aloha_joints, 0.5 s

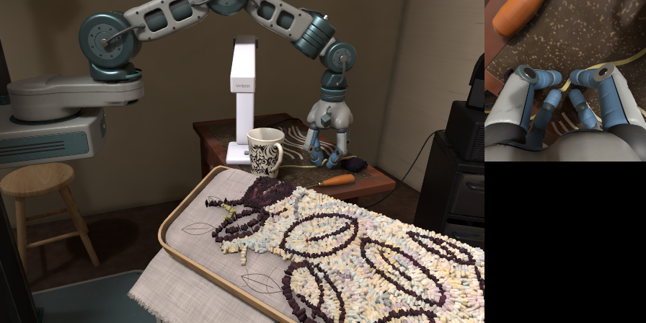R joints 14 2 61 65 0 55 -112, 702 -180 798, 0 0 -100, -10 100 0, 24, tips 0 -21 158, 22 0 157, 0 22 158, -23 0 157. Torso joints 585. Camera 198 -918 1187, 31 85 -42, 94 -34 1
[0.252, 0.029, 1.056, 1.127, 0.000, 0.960, -1.949, 0.15, 0.000, -0.021, 0.158, 0.022, 0.000, 0.157, 0.000, 0.022, 0.158, -0.023, 0.000, 0.157, 0.585]

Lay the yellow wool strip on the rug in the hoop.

[0.252, 0.029, 1.059, 1.128, -0.002, 0.955, -1.949, 0.04, 0.000, -0.011, 0.158, 0.015, 0.000, 0.157, 0.000, 0.013, 0.158, -0.014, 0.000, 0.158, 0.585]
